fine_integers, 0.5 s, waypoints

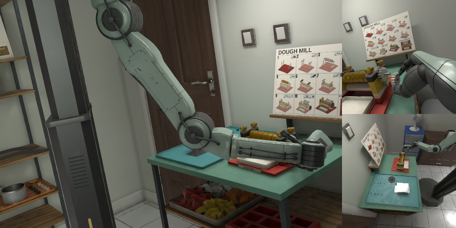R 641 13 841, -2 84 -54, 92 22 32, 22, tips 19 29 149, 20 85 150, 8 54 76, -14 52 68. Base. Camera -1 -1158 1300, 16 97 -20, 97 -19 -16
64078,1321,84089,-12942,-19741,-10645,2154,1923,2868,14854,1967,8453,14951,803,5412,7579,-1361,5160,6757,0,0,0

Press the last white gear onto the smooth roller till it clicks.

64072,1372,82014,-13023,-19871,-10574,641,2042,4621,14452,2169,6753,14551,805,5330,7645,-1356,5076,6811,4,0,-5
